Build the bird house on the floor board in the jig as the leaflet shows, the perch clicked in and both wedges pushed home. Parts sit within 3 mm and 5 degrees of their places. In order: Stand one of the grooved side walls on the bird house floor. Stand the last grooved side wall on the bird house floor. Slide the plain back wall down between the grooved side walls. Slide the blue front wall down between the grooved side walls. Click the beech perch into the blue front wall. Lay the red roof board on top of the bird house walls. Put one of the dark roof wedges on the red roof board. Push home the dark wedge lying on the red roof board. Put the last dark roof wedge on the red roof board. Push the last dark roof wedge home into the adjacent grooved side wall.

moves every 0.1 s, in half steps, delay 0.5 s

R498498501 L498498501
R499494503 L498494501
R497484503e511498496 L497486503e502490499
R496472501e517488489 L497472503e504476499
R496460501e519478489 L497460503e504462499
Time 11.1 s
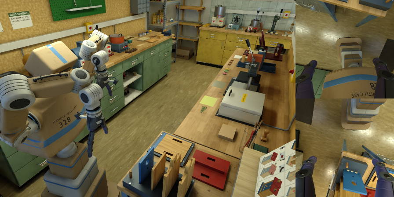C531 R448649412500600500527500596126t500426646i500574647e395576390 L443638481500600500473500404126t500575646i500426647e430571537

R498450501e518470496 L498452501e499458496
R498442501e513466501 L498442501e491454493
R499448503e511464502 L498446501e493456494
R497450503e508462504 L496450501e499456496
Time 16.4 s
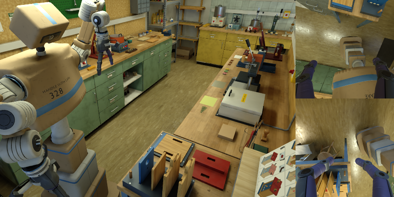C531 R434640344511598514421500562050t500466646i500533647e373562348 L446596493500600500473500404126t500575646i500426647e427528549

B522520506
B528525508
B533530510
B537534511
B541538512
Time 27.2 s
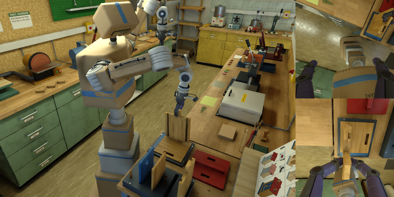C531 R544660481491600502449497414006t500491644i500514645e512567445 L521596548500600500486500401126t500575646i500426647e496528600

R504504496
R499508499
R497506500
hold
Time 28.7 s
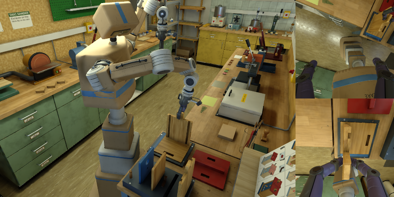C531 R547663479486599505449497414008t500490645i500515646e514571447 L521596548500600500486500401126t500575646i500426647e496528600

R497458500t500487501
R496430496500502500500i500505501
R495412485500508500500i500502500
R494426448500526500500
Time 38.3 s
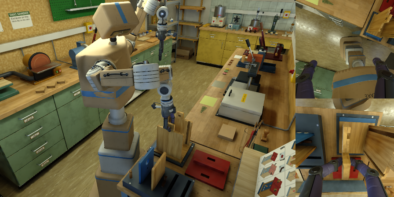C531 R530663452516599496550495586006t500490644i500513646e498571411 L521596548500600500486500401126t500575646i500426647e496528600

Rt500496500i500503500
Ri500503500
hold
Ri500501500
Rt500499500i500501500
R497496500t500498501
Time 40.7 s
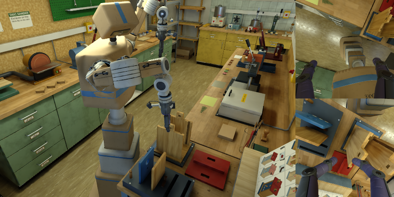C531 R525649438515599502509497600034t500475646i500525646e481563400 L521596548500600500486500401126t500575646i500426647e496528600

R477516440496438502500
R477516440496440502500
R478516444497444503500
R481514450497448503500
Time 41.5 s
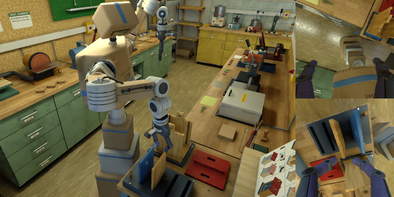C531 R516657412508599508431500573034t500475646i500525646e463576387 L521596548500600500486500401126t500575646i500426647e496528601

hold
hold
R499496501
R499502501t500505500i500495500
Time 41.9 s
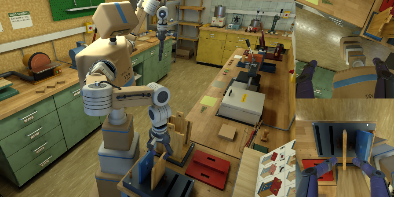C531 R513660404504600508415499552034t500475646i500525646e460579386 L521596548500600500486500401126t500575646i500426647e496528601

R497514503
R499526504
R499536504t500505500i500495500e510506501
R500536503i500495500
R499530504501500499500t500505500
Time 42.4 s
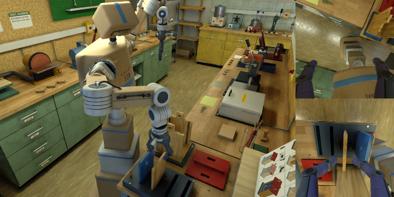C531 R513660403504600507414500551034t500475646i500525646e460579386 L521596548500600500486500401126t500575646i500426647e496528601

R497518503t500505500i500495500
R497506503t500505500i500495500
Rt500505500
Rt500505500i500495500
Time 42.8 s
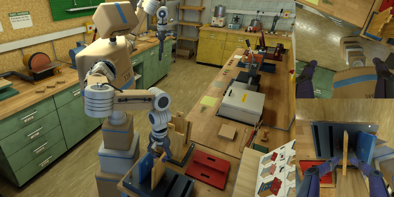C531 R513665404504600507414499551023t500480646i500520646e461580386 L521596548500600500486500401126t500575646i500426647e496528601

Rt500502500i500495500
Rt500513494i500479490
Rt500527483i500461473
Rt500537472i500451455
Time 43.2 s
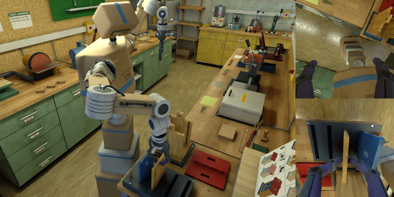C531 R513670404504600508414499551011t500486646i500514646e462582386 L521596548500600500486500401126t500575646i500426647e496528601

R497494503i500452457
R497478503t500536474i500451457
R499456504
R500426508499500499500
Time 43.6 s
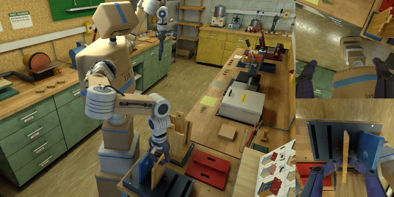C531 R513670404504600508414500551004t500489646i500511647e462582386 L521596548500600500486500401126t500575646i500426647e496528601

R505402518497500497500
R513390536496500493500
R519388556493500490500e513438521
R522388567491500489500e514416532
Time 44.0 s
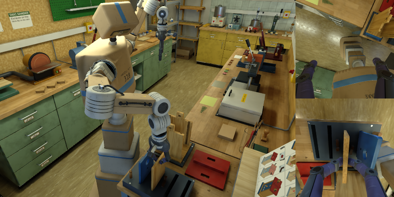C531 R513668404504600508414499551002t500491645i500510646e462581386 L521596548500600500486500401126t500575646i500426647e496528601

R522390570491500486500e514410541
R525396576491498486500e517418546
R528408581492498488500e526426551
R536438596492500488500e542436558
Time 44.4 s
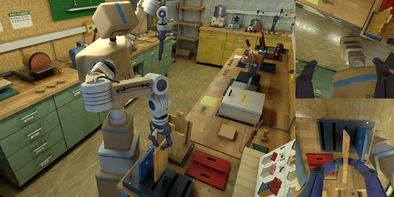C531 R515649408508599506414504551002t500491645i500510646e460576387 L521596548500600500486500401126t500575646i500426647e496528601

R542466610494500486500e559446566
R547492620494500486500e572456575
R547504620495500487500e577466585
R542510613495500490500
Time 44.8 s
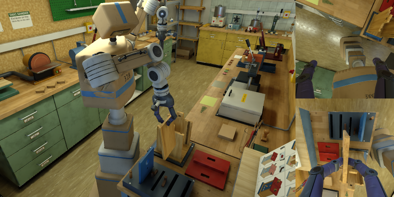C531 R521627423518598499415516550002t500491645i500510646e463558394 L521596548500600500486500401126t500575646i500426647e496528601

R537510601495498490500
R529512574
R519514545501500496500
R509508519
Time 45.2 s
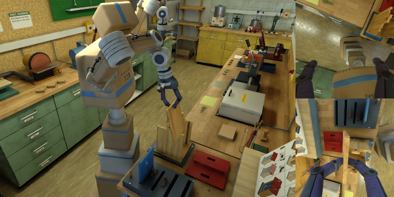C531 R531622445527596493417527549002t500491645i500510646e474546408 L521596548500600500486500401126t500575646i500426647e496528600

hold
hold
R497498500
hold
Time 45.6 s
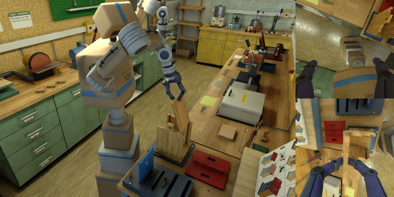C531 R538625463531595491418532548002t500491645i500510646e487542425 L521596549500600500486500401126t500575646i500426647e496528600

R499502501
R499506501
R499508501
R496506502
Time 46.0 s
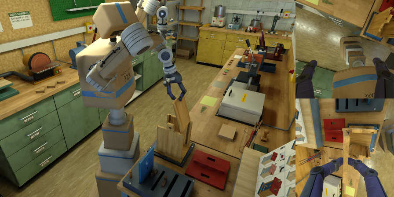C531 R539626464532594491419532548002t500491645i500510646e490543427 L521596548500600500486500401126t500575646i500426647e496528600

R493502504
R490498505
R497498500501500501500
R504500496502500504500
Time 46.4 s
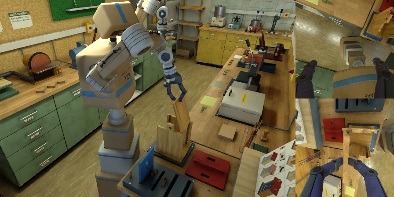C531 R539627465532594491419532548002t500491645i500510646e490544427 L521596548500600500486500401126t500575646i500426647e496528600

R506502497502500504500
hold
hold
hold
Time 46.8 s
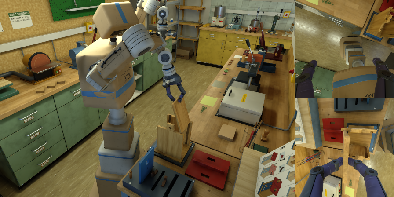C531 R538628465532594491418532548002t500491645i500510646e491544427 L521596548500600500486500401126t500575646i500426647e496528600

R510494493506500508500
R525492485511500518500
R542496476517500529500
R549504471520500535500
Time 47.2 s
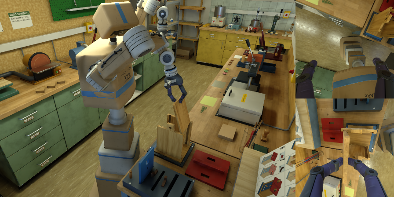C531 R540628464530595493418529549002t500491645i500510646e491545427 L521596548500600500486500401126t500575646i500426647e496528600

R544528473518500531500
R531552482513500521500
R512572492e531542502
R501582499501500501500t500535475i500451456e524544492
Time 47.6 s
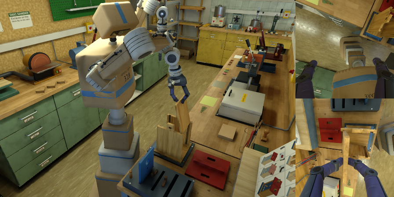C531 R543628462521598497416520550002t500491645i500510646e492547425 L521596548500600500486500401126t500575646i500426647e496528600

R497586500e524548489
R497584500e524552489
R499582501e522550494
R499576501e518544498
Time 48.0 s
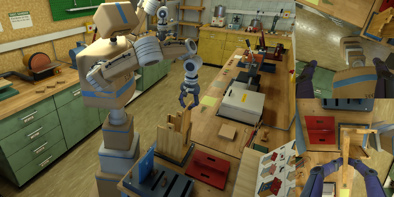C531 R551636458501600509414497551002t500491645i500510646e499554428 L522596548500600500486500401126t500575646i500426647e496528600

R497560503
R496540502
R497524500
R499516501501500499500
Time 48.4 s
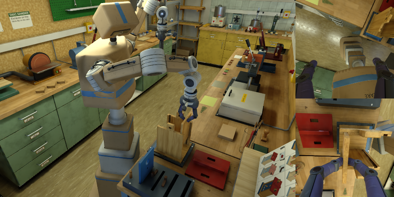C531 R551654457501600509414496551002t500491645i500510646e504563426 L521596548500600500486500401126t500575646i500426647e496528601

hold
hold
hold
Rt500519490i500470482
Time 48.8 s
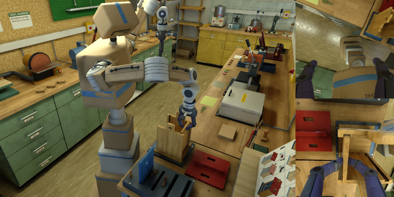C531 R551666457502600509414497551002t500491645i500510646e507571425 L521596548500600500486500401126t500575646i500426647e496528601

Rt500499500i500499500
Rt500498500i500502500
Rt500496500i500503500
Ri500503500
R496496502i500502500
hold
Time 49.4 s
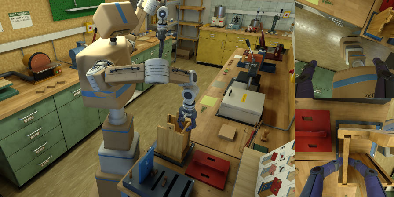C531 R551668457502600510414497551003t500491645i500511646e508572425 L521596548500600500486500401126t500575646i500426647e496528600

R497492500t500494501i500506500
R497480500t500489501i500510500
R499462501
R497434503t500493500
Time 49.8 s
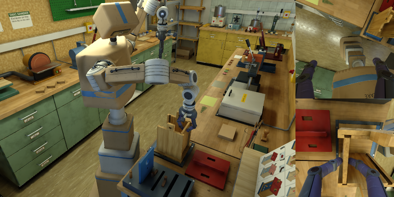C531 R551668458502600510414497551011t500487645i500514646e508573425 L521596548500600500486500401126t500575646i500426647e496528600

R494412500t500497500
R475414482
R455428463
R432466444
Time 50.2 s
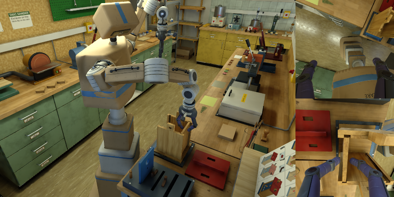C531 R551666457502600510414497551025t500479646i500521646e507572425 L521596548500600500486500401126t500575646i500426647e496528600

R418502432497500500500e439496427
R410522424
R410524424e429532415
R410524424500500500500
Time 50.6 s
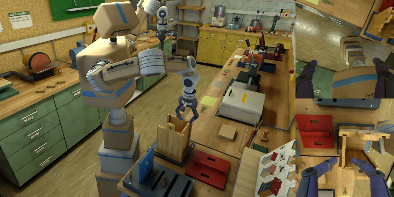C531 R548650455502600510414497551033t500475646i500525646e502563423 L521596548500600500486500401126t500575646i500426647e496528600

R411524425
R410524427497500500500
R413522429
R421520435
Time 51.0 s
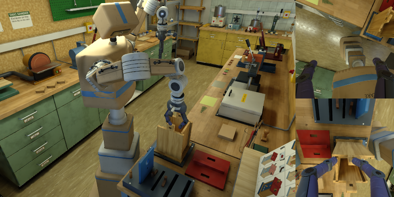C531 R532650441503600509414498551033t500475646i500525646e489561408 L521596548500600500486500401126t500575646i500426647e496528600

R432516444
R448512459497500500500
R461508472
R480504487
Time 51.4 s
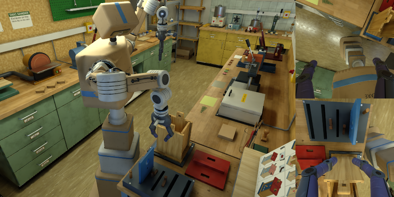C531 R514656425504600508414499551033t500475646i500525646e471570392 L521596548500600500486500401126t500575646i500426647e496528601

hold
R499496501
hold
R499498501t500505500i500495500
